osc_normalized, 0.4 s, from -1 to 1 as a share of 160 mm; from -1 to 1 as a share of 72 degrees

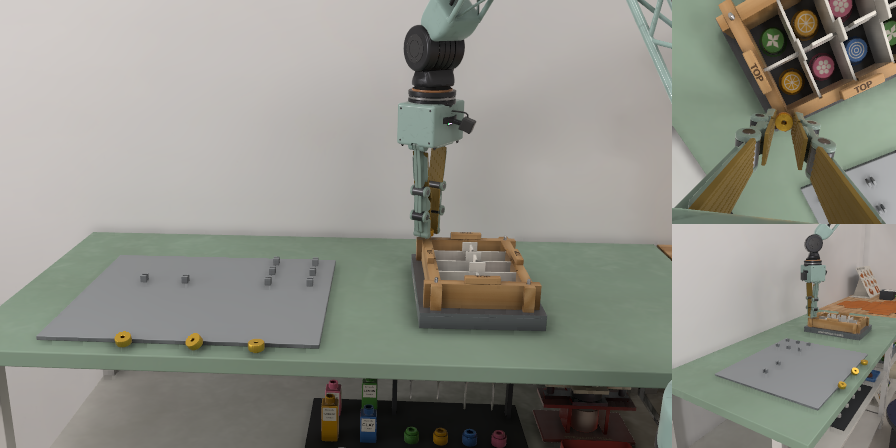R 688 -239 106, 0 0 -100, -7 100 0, 24. Base. Camera -93 950 530, 62 -73 -29, -76 -65 0

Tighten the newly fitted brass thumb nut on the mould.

[0.000, 0.000, 0.000, -0.001, 0.001, -0.486, 1.00, 0.000, 0.000, 0.000]
